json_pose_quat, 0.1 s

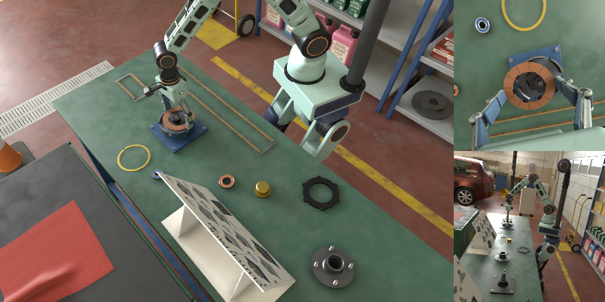R 507 -80 104, -1 0 -100, 31 -95 0, 117. Base. Camera 694 803 1077, -23 -55 -80, -90 42 -3
{"arm": {"position": [0.507, -0.080, 0.104], "rotation": [0.001, -0.987, -0.159, 0.004], "gripper": 0.117}, "base": [0.000, 0.000, 0.000]}

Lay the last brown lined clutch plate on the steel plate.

{"arm": {"position": [0.507, -0.079, 0.104], "gripper": 0.109}, "base": [0.006, -0.021, 0.000]}
